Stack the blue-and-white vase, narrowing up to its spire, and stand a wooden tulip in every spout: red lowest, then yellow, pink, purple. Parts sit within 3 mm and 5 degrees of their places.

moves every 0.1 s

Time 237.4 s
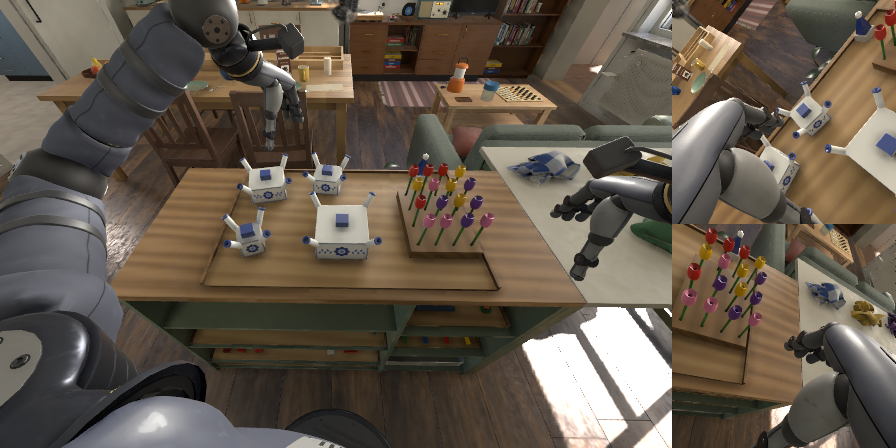C548 R586573310500600500535500594096t515488623i521606624m504606625r487607622l472604602e635552238 L475562370500600500465500406096t515512623i521394624m504394625r487393622l472396602e403558323 E521548

hold
R500497500 L500498500
R500491500e500491500 L500491500e500491500
R500483500e500483500 L500483500e500483500
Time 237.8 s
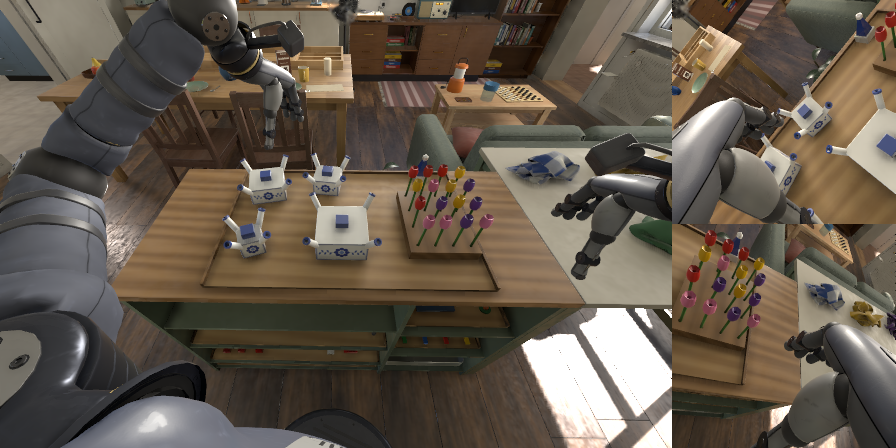C548 R586572310500600500535500594096t515488623i521606624m504606625r487607622l472604602e635552238 L475562370500600500465500406096t515512623i521394624m504394625r487393622l472396602e403557323 E521548

R500477499e500478500 L500476499e500478500
R500473499e500476501 L500473499e502477501
R500474500e500476501 L500474500e501476501
R500479500e500480500 L500479500e500479500
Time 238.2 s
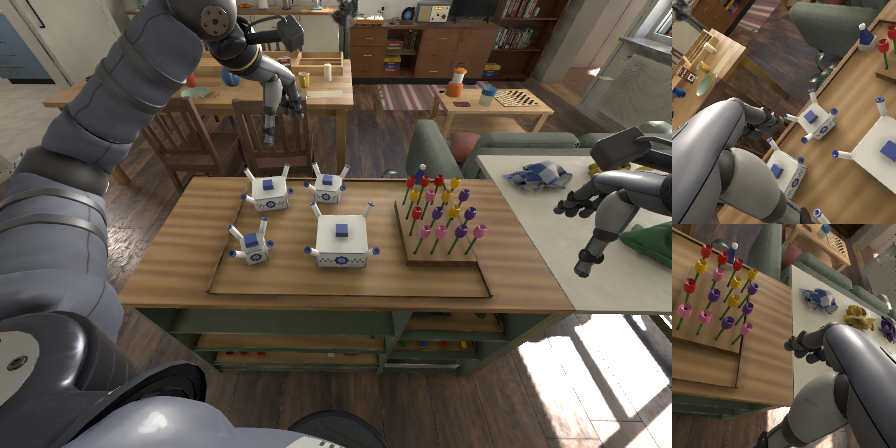C548 R586571310500600500535500594096t515488623i521606624m504606625r487607622l472604602e635552238 L475560371500600500465500406096t515512623i521394624m504394625r487393622l472396602e404557324 E521548

R500482500e500482500 L500482500e500482500
R500482500e500482500 L500482500e500482500
R500482500e500482500 L500482500e500482500
R500486500e500484499 L500486500e499484499
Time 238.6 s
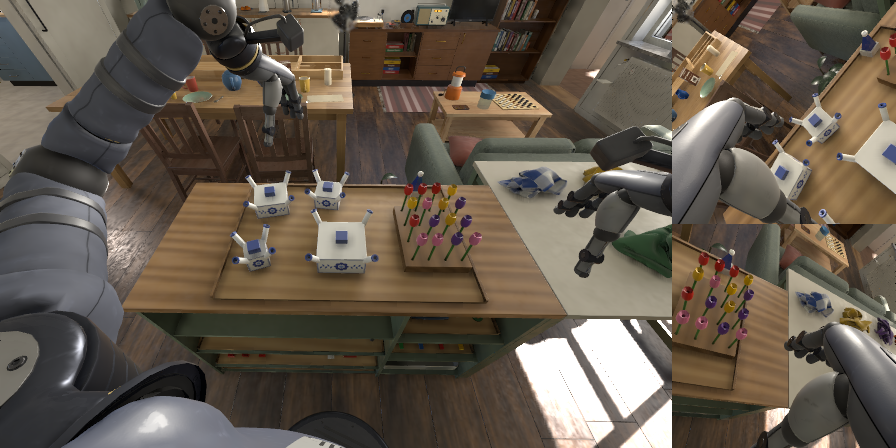C548 R586571310500600500535500594096t515488623i521606624m504606625r487607622l472604602e635553238 L475560371500600500465500406096t515512623i521394624m504394625r487393622l472396602e404558324 E521548

Re501489498 Le497489498
hold
hold
hold
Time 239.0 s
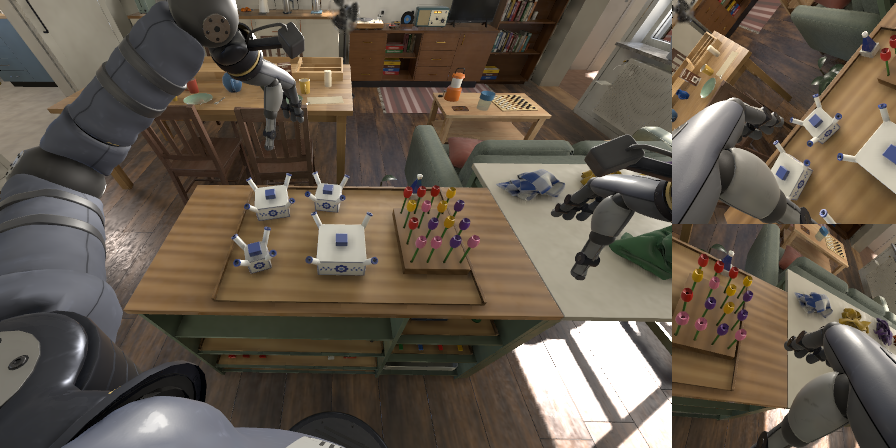C548 R586572310500600500535500594096t515488623i521606624m504606625r487607622l472604602e635552238 L475562371500600500465500406096t515512623i521394624m504394625r487393622l472396602e403557323 E521548

hold
hold
B501500506
B502500516
B504500529
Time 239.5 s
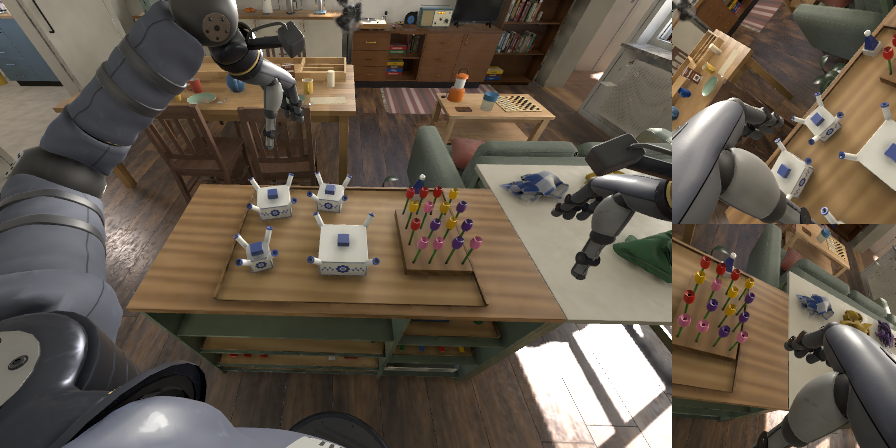C548 R586572310500600500535500594096t515488623i521606624m504606625r487607622l472604602e635552239 L475562371500600500465500406096t515512623i521394624m504394625r487393622l472396602e402557323 E521548

R498500501 L498500501 B505500540
L497500501 B507500550
R498500501 L497500500 B508500558
B509501565
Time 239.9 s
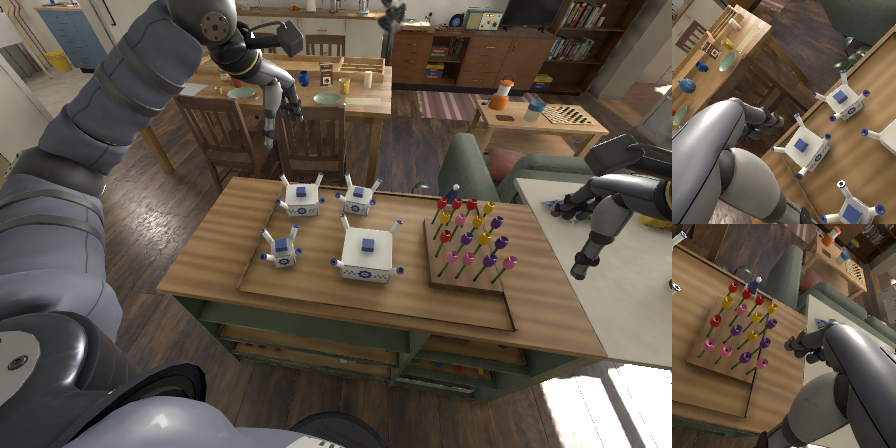C548 R586572310500600500535500594096t515488623i521606624m504606625r487607622l472604602e635552238 L475562370500600500465500406096t515512623i521394624m504394625r487393622l472396602e402557323 E521548

R499500501 B510501572
L499500500 B511501576
B511501578
R499499500 B511501578
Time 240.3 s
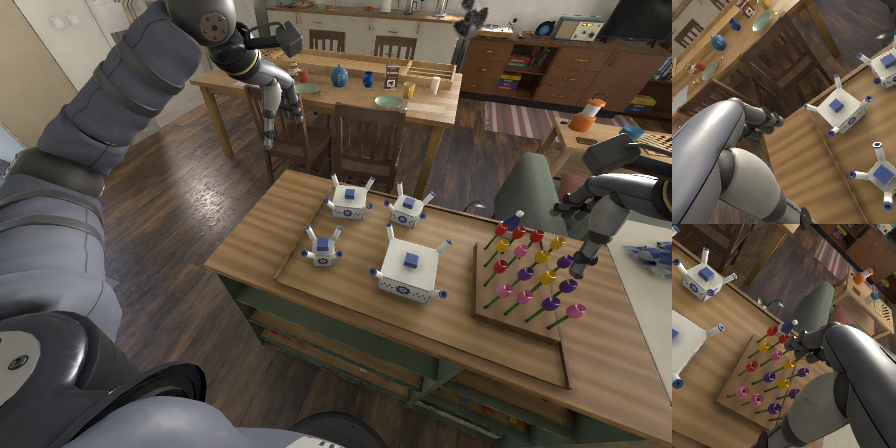C548 R585572311500600500535500594096t515488623i521606624m504606625r487607622l472604602e635552243 L474562370500600500465500406096t515512623i521394624m504394625r487393622l472396602e399557321 E521548

B511501578
B510501575
B509501571
B509501564
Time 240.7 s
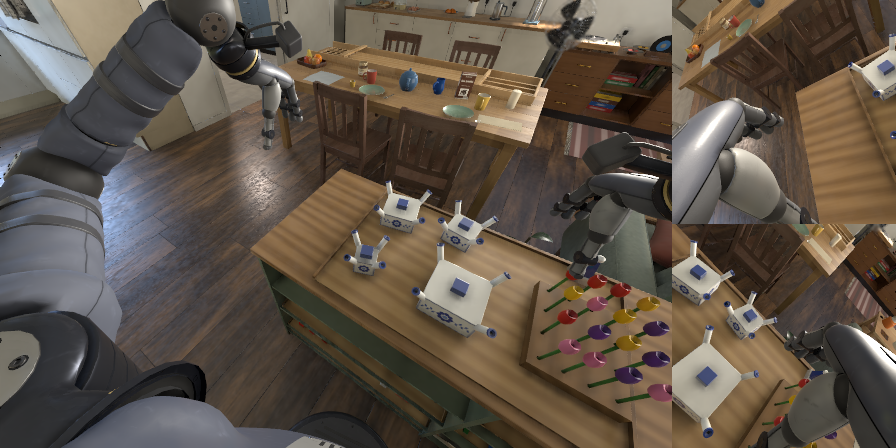C548 R585572311500600500535500594096t515488623i521606624m504606625r487607622l472604602e635552238 L474562370500600500465500406096t515512623i521394624m504394625r487393622l472396602e402557323 E521548

B508501557
R501500499 B507500548
B505500538
L502499499 B504500527
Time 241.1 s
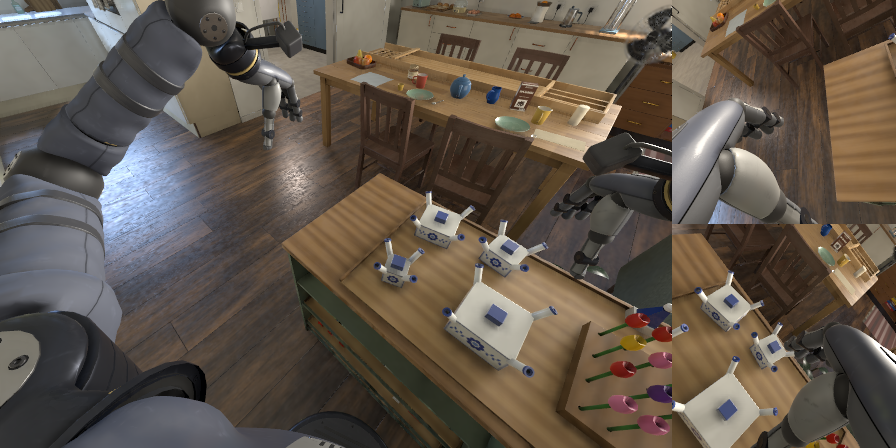C548 R586572310500600500535500594096t515488623i521606624m504606625r487607622l472604602e635552238 L474562370500600500465500406096t515512623i521394624m504394625r487393622l472396602e403557322 E521548

R501500498 B502500515
R502500498 L502499499 B501500508
B500500513
B500500528
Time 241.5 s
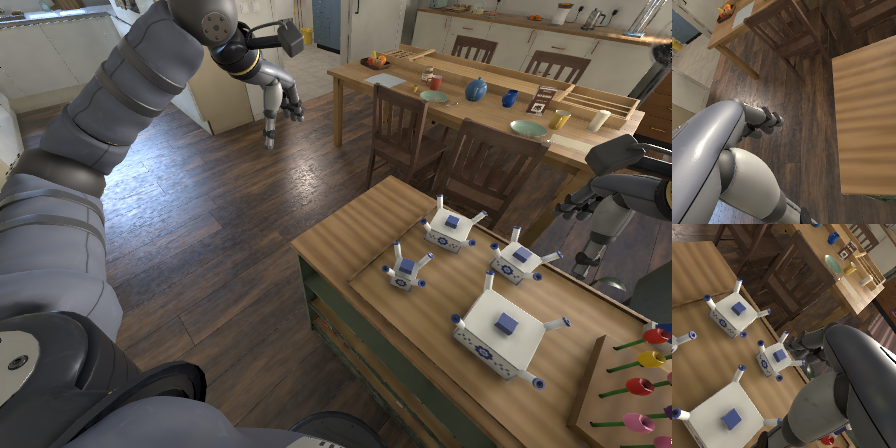C548 R586572310500600500535500594096t515488623i521606624m504606625r487607622l472604602e635552239 L475562370500600500465500406096t515512623i521394624m504394625r487393622l472396602e402557322 E521548

R498499501 L498500500 B500500545
R496499502 B500500558
L495501501 B500500566
B500500569
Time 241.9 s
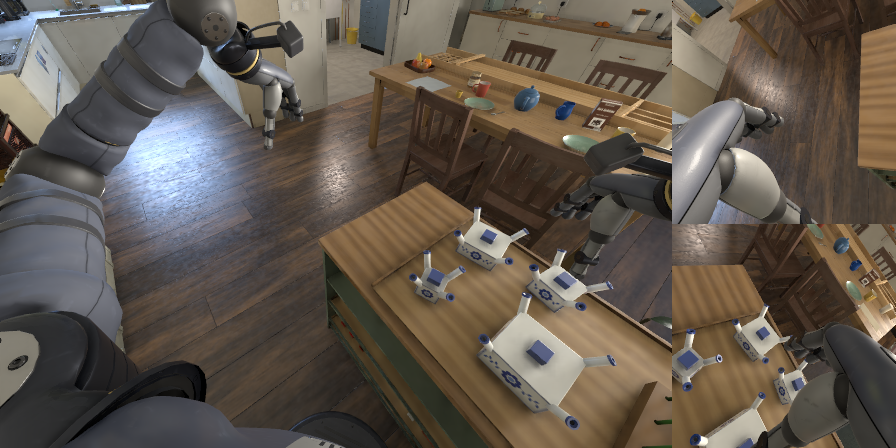C548 R586572311500600500535500594096t515488623i521606624m504606625r487607622l472604602e635552238 L474562370500600500465500406096t515512623i521394624m504394625r487393622l472396602e403557323 E521548

R500500499 B500500567
B500500561
B500500551
B500500537
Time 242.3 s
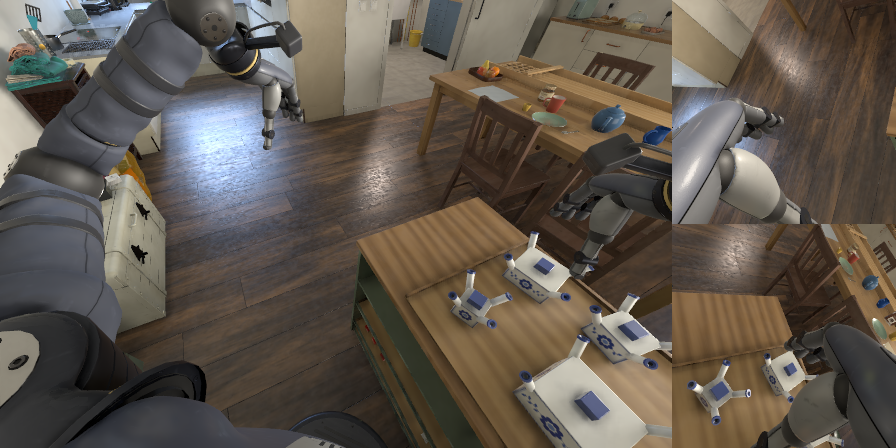C548 R586572311500600500535500594096t515488623i521606624m504606625r487607622l472604602e635552241 L474562370500600500465500406096t515512623i521394624m504394625r487393622l472396602e401557321 E521548

R501500499 L501500500 B500500521
L503499499
R503500498 L504499499
hold
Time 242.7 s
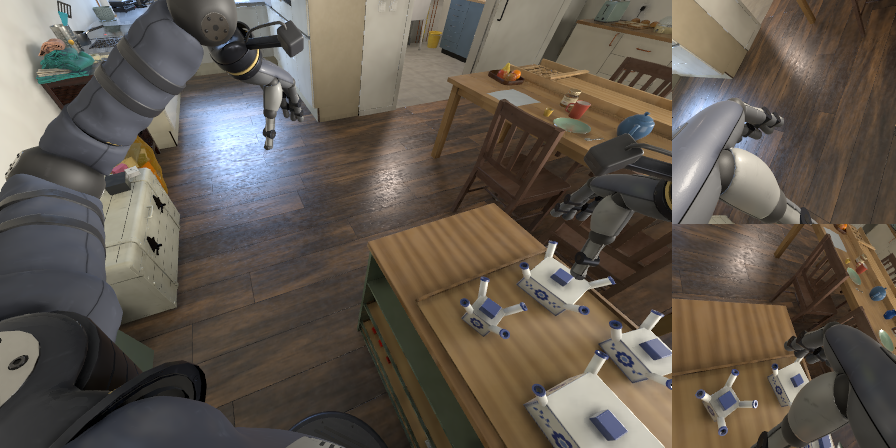C548 R586572310500600500535500594096t515488623i521606624m504606625r487607622l472604602e636552238 L475562370500600500465500406096t515512623i521394624m504394625r487393622l472396602e403557323 E521548

hold
hold
hold
E494500
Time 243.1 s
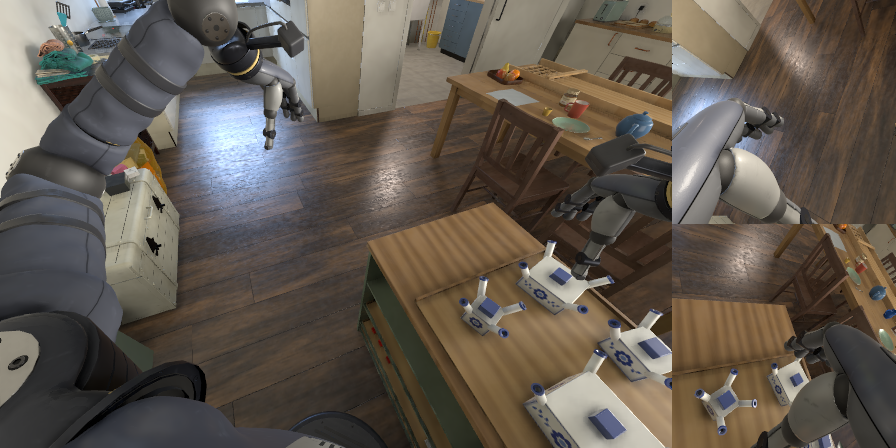C548 R586572310500600500535500594096t515488623i521606624m504606625r487607622l472604602e636552238 L475562370500600500465500406096t515512623i521394624m504394625r487393622l472396602e403557323 E521548

E475498
E445496
E412494
E382492
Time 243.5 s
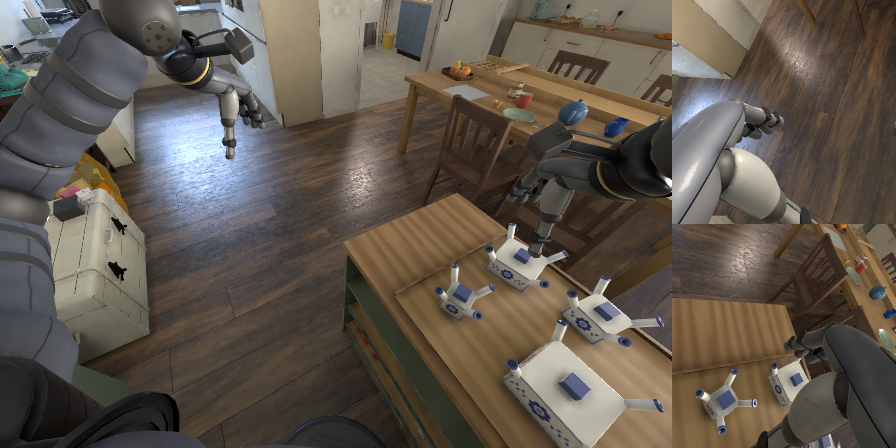C547 R570573325500600500517500599096t515488623i521606624m504606625r487607622l472604602e632552262 L449562363500600500483500401096t515512623i521394624m504394625r487393622l472396602e387557303 E510547

E362491
E353490
E356490
E372491
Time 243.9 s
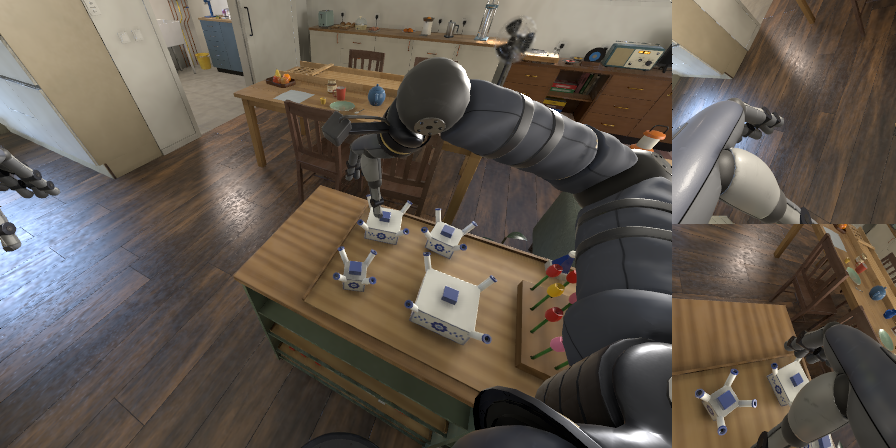C545 R504573346500600500458500591096t515488623i521606624m504606625r487607622l472604602e591553331 L384563310500600500542500409096t515512623i521394624m504394625r487393622l472396602e367558225 E476545

E398493
E433495
hold
hold
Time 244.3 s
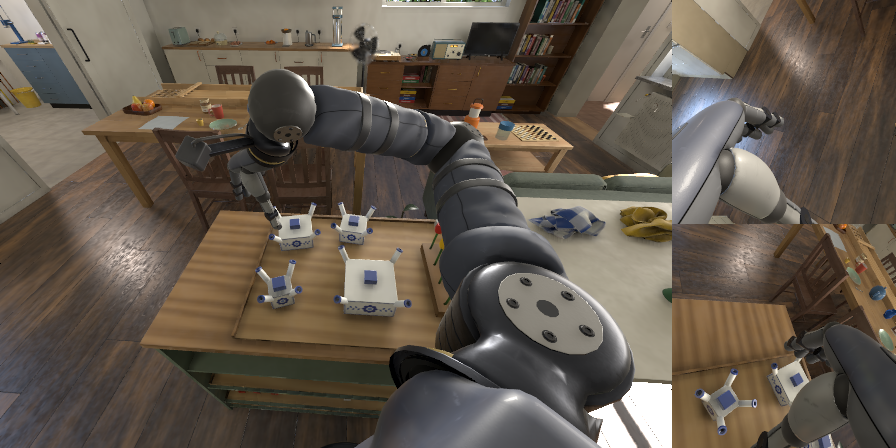C543 R464574340500600500429500570096t515488623i521606624m504606625r487607622l472604602e550553355 L363563263500600500571500430096t515512623i521394624m504394625r487393622l472396602e377558178 E455543

hold
hold
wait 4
Ri501500500r500489501l500498501
Ri502500500m501500500r500458494l502476507
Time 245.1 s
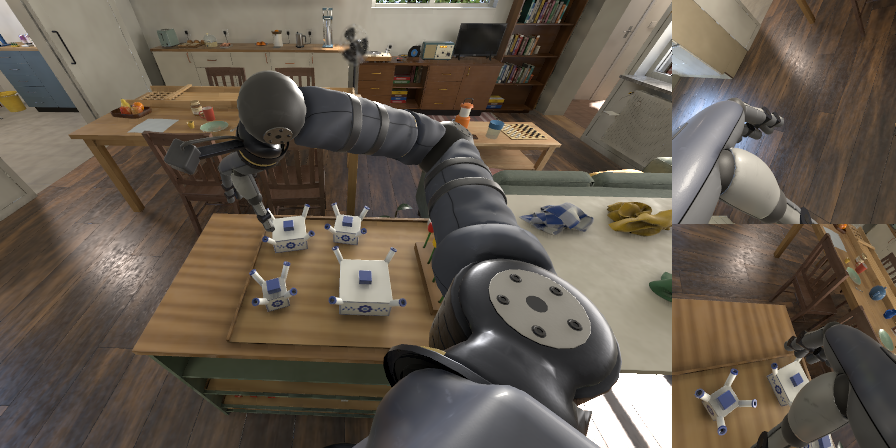C543 R462574339500600500428500569096t515488623i521606624m504606625r487605622l472604602e548553356 L363563261500600500572500431096t515512623i521394624m504394625r487393622l472396602e378559176 E454543

Rm502500500r502436467l506446496
Ri502500500m502500500r503448447l507438468
Rr502475456l504461454
Rl502488462
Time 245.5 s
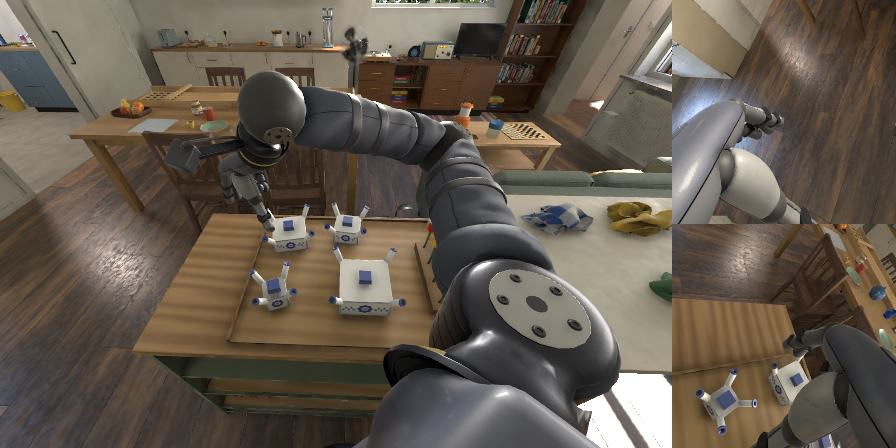C543 R462574339500600500428500569096t515488623i524605624m506606625r490539575l478538577e548553356 L363563261500600500572500431096t515512623i521394624m504394625r487393622l472396602e378559176 E454543

hold
Rr500501495l501501494
Rr500500498l500500498
R499501498499500501500r500500498
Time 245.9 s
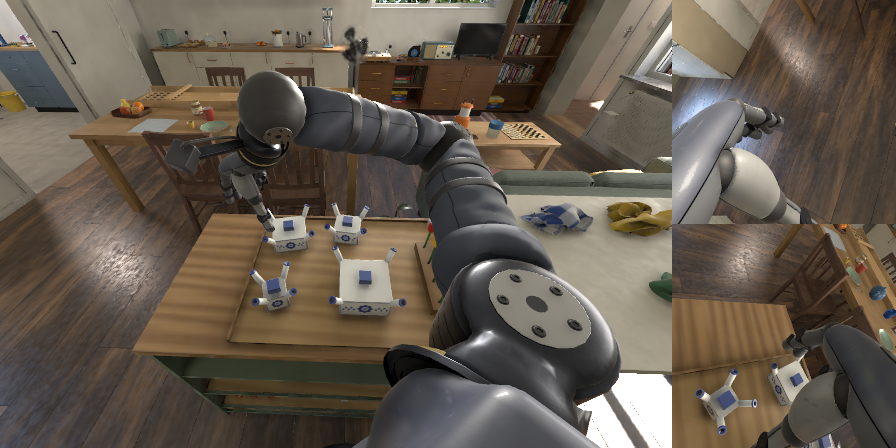C543 R462574339500600500428500569096t515488623i524605624m506606625r490540568l479539560e548553356 L363563261500600500572500431096t515512623i521394624m504394625r487393622l472396602e378559176 E454543

R497503496497499501500r500500498
R494504493494499502500r500500498
R492505490492499503500r500501499e500502501
R490506488490498504500r500501499e502500500
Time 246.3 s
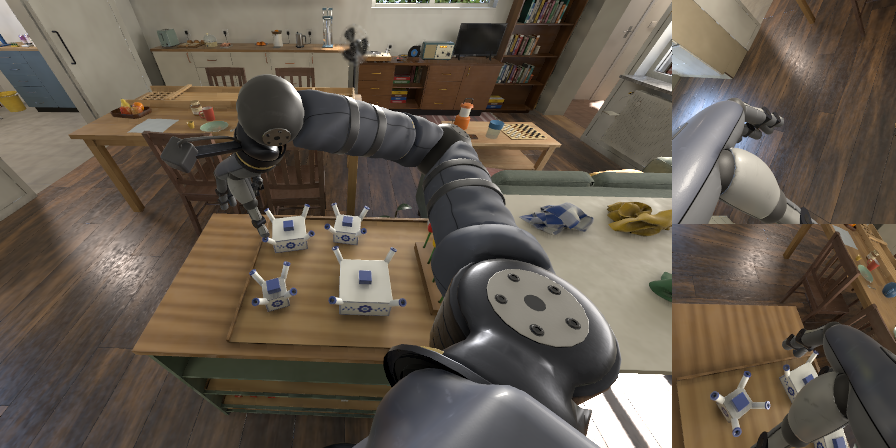C543 R459576336497600492427503568096t515488623i524605624m506606625r490540567l478539560e548554356 L363563261500600500572500431096t515512623i521394624m504394625r487393622l472396602e378558176 E454543

R488507485487498505500e502501500
R487508482484498505500e501505500
R486507479482499506500e501505500
R484505477480500507500e502503500
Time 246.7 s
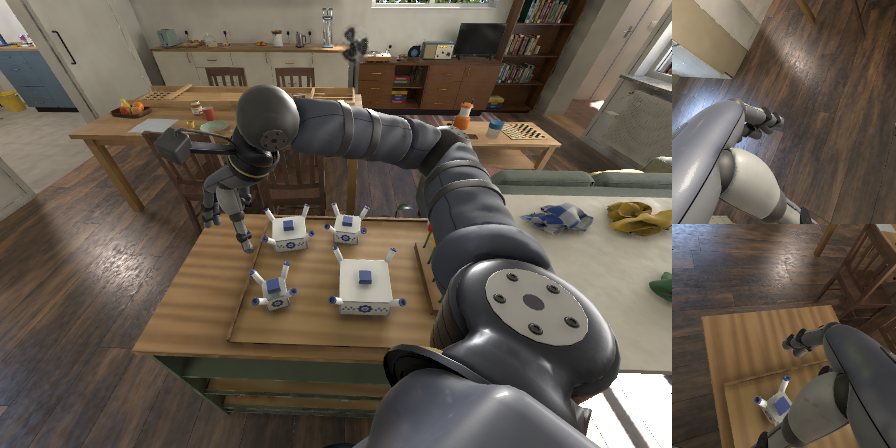C543 R454578329492596473425512565096t515488623i524605624m506606625r490540566l478539560e548556356 L363563261500600500572500431096t515512623i521394624m504394625r487393622l472396602e378558176 E454543

R483503476477501508500e503506500
R482500475474502508500e503507500
R481497475472503509500e501506499
R480493477470505509500e501505499
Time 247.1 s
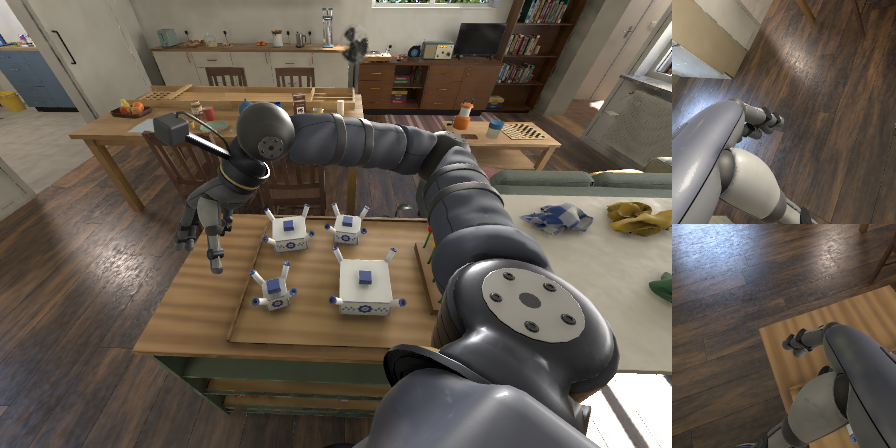C543 R445578315479576438424527559096t515488623i524605624m506606625r490540566l478539560e548558356 L363563261500600500572500431096t515512623i521394624m504394625r487393622l472396602e378559176 E454543

R480490481467507509500e502508499
R479485486464509509500e503509499
R478482493463511509500e503509499
R477479502461514508500e503508499
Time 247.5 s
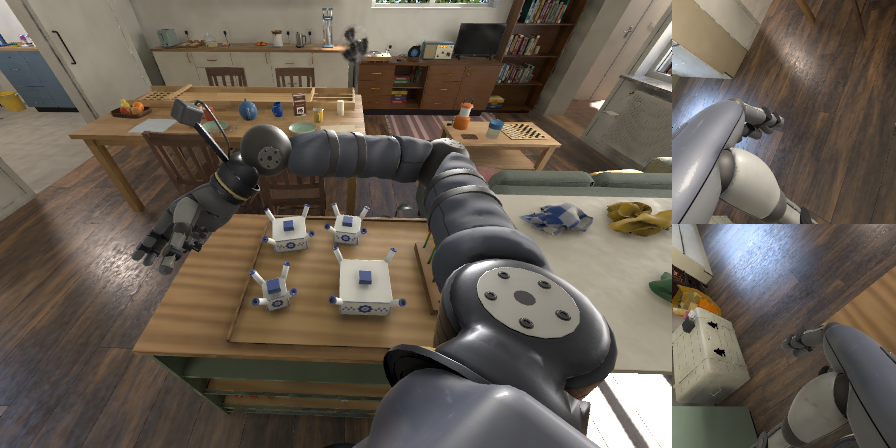C543 R437571308465539415426544550096t515488623i524605624m506606625r490540566l478539560e549561356 L363563261500600500572500431096t515512623i521394624m504394625r487393622l472396602e378559176 E454543

R477479512460516508500e503508499
R477480523459518508500e504508499
R479483535458521507500e502510498
R482489547458524507500e503509498
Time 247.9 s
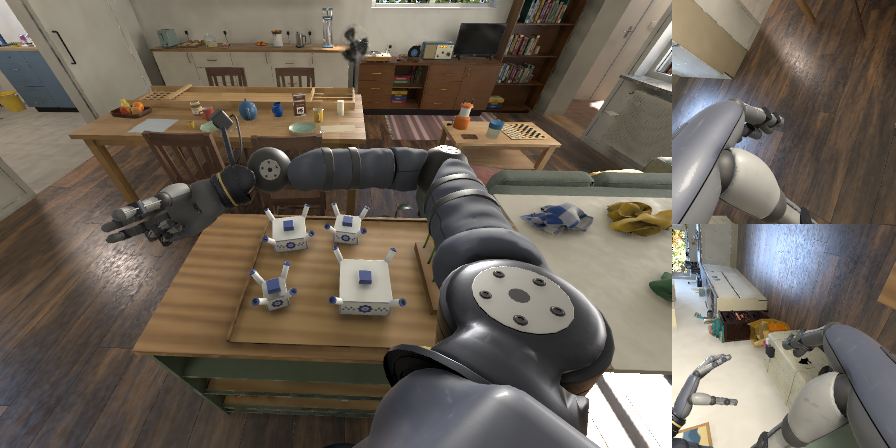C543 R424559318439475425431565534096t515488623i524605624m506606625r490540566l478539560e550565355 L363563261500600500572500431096t515512623i521394624m504394625r487393622l472396602e378558176 E454543

R486496559457526507500e504509498
R491505570457528506500e503509498
R498514579456531505500
R506522586453533507500
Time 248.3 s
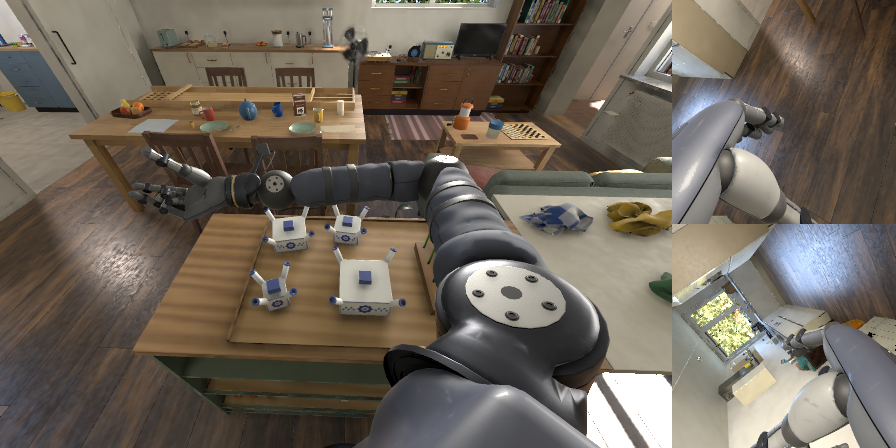C543 R419560349423438484436575515096t515488623i524605624m506606625r490540566l478539560e551569354 L363563261500600500572500431096t515512623i521394624m504394625r487393622l472396602e378559176 E454543

R516530594449536509500
R526538597445538513500e496509499
R534539592443538518500e493506500
R537537579445536524500e490507500
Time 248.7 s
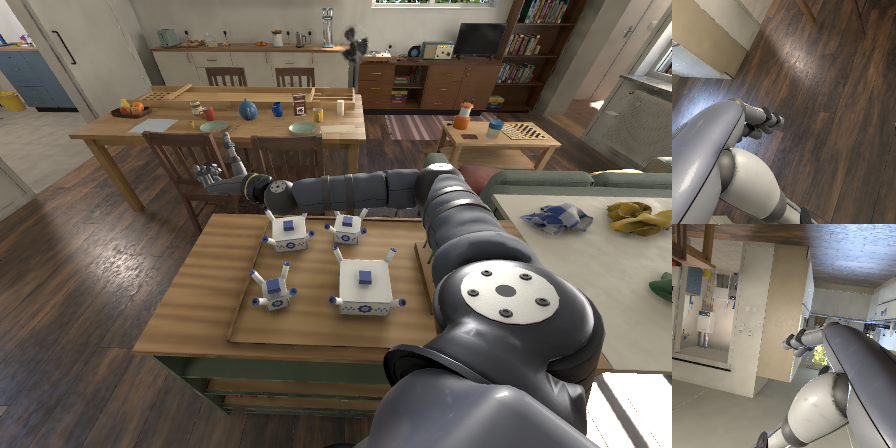C543 R430575393451449571425565494096t515488623i524605624m506606625r490540566l478539560e550573354 L363563261500600500572500431096t515512623i521394624m504394625r487393622l472396602e378559176 E454543

R535534563450533528500e489506500
R531530548455531530500e489506500
R527527536458529532500e487504501
R523526528462528532500e488505500
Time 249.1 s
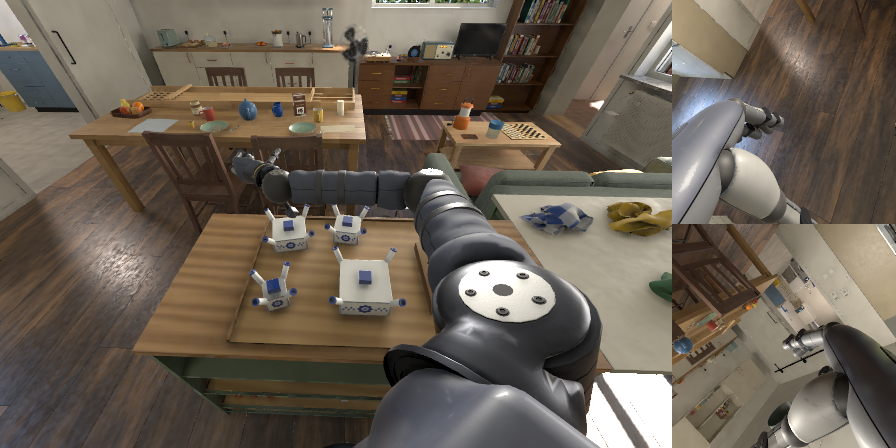C543 R446591417504503600403524503096t515488623i524605624m506606625r490540566l478539560e545575354 L363563261500600500572500431096t515512623i521394624m504394625r487393622l472396602e378559176 E454543

R519524521466528532500e487505500
R516524514468528531500e487504500
R513522509471527530500e489503500
R511521505473526528500e490505499
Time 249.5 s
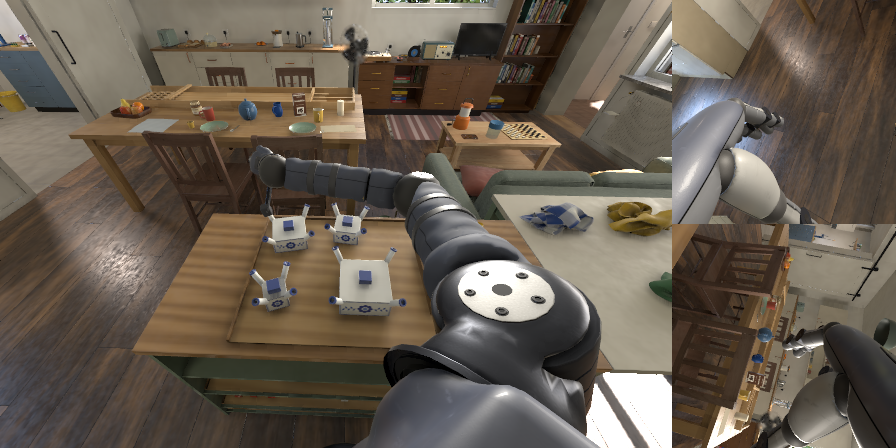C543 R455604423528557578409489540096t515488623i524605624m506606625r490540566l478539560e540577354 L363563261500600500572500431096t515512623i521394624m504394625r487393622l472396602e378558176 E454543

R509520502475526526500e491504499
R506518500477525524500e491503499
R504517497480524522500e492503499
R503515496482523519500e493503499
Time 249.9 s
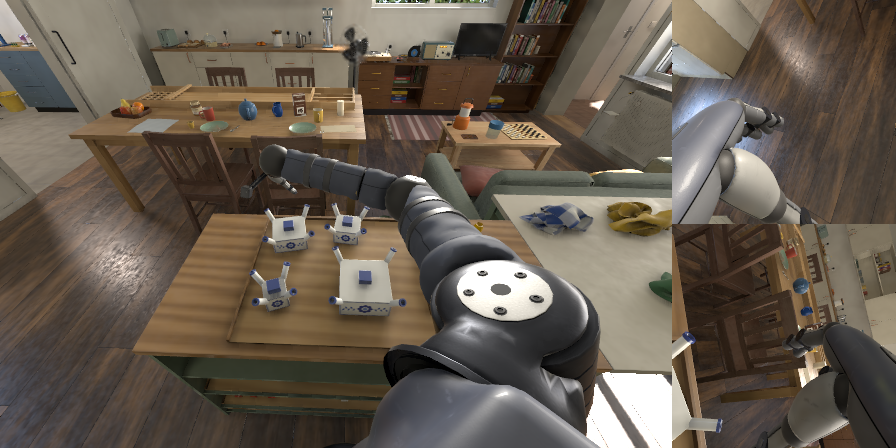C543 R457614422523588541437481575096t515488623i524605624m506606625r490540566l478539560e537579353 L363563261500600500572500431096t515512623i521394624m504394625r487393622l472396602e378559176 E454543

R502513495483521517500e493503499
R502511495485519515500e493502500
R501509495487517513500e495502499
R500508495488514510500e496502499
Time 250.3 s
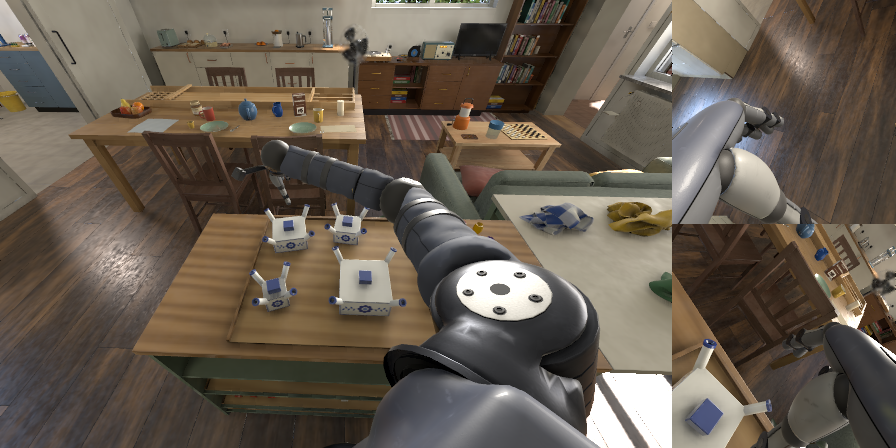C543 R458619419512598517462489592096t515488623i524605624m506606625r490540566l478539560e534580353 L363563261500600500572500431096t515512623i521394624m504394625r487393622l472396602e378558176 E454543

R500506495490512508500e496501500
R500504496493510506500e497501500
R500503498495507505500e498502499
R500502498496504503500
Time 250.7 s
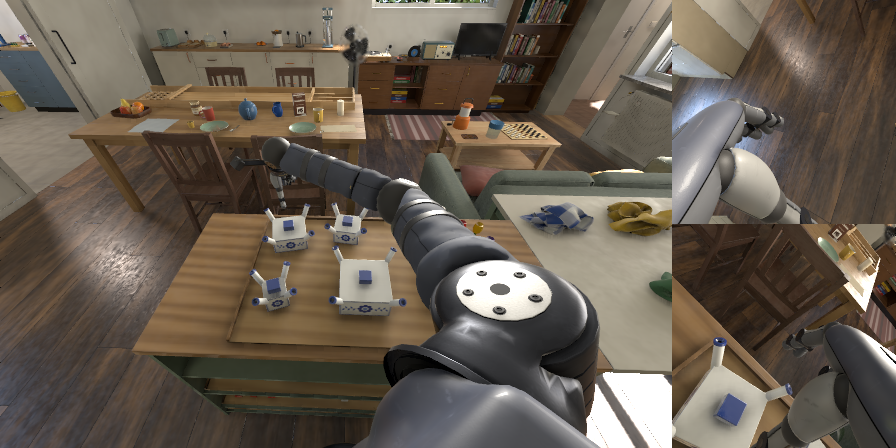C543 R457622416501600502480499598096t515488623i524605624m506606625r490540566l478539560e533581353 L363563261500600500572500431096t515512623i521394624m504394625r487393622l472396602e378558176 E454543

R500501499498502501500
hold
hold
R500510500t500504501i500493501m500496500
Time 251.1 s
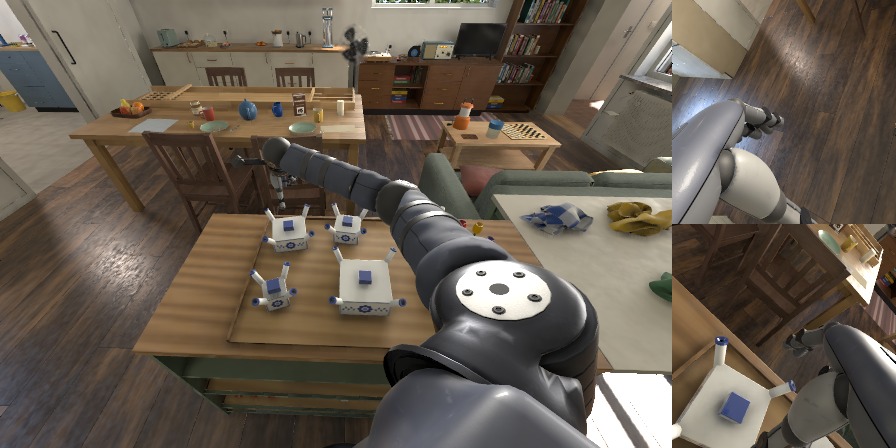C543 R457622416500600500482500598096t515488623i524605624m506606625r490540566l478539560e532581352 L363563261500600500572500431096t515512623i521394624m504394625r487393622l472396602e378559176 E454543

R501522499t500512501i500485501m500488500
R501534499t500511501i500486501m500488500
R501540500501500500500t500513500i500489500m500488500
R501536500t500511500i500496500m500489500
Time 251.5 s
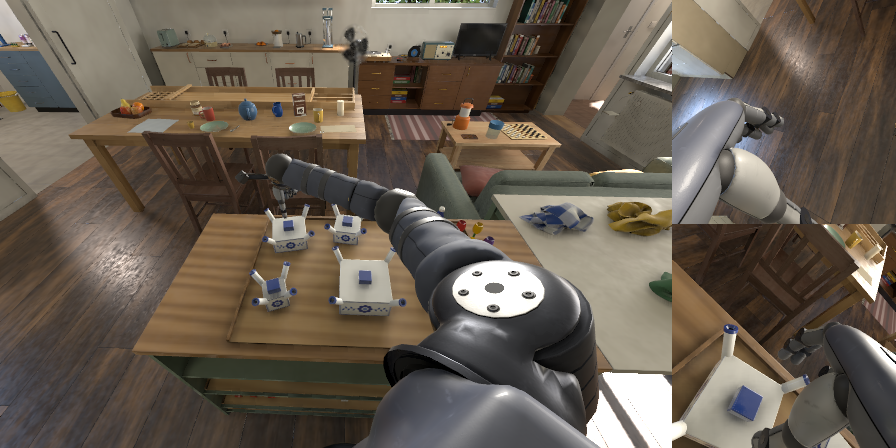C543 R457633416500600500482500598079t515499624i524591626m506595625r490540566l478539560e532586351 L363563261500600500572500431096t515512623i521394624m504394625r487393622l472396602e378559176 E454543

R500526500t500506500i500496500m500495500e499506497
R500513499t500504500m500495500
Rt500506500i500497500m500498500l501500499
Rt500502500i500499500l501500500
